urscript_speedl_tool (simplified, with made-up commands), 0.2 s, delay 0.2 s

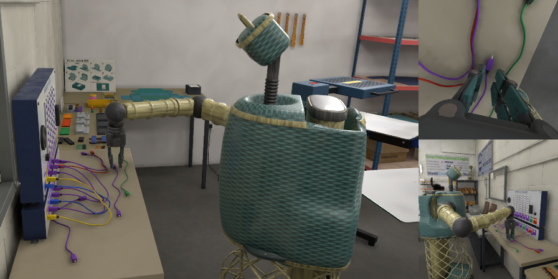R -373 655 1707, -3 99 11, 96 0 28, 24. Base. Camera 694, 2 30 95, 100 -5 0

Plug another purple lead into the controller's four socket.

speedl(in_tool([-0.001, -0.003, 0.027, 0.00, 0.00, 0.00]), a=5)
rq_move(201)
set_base([0.000, 0.000, 0.00])
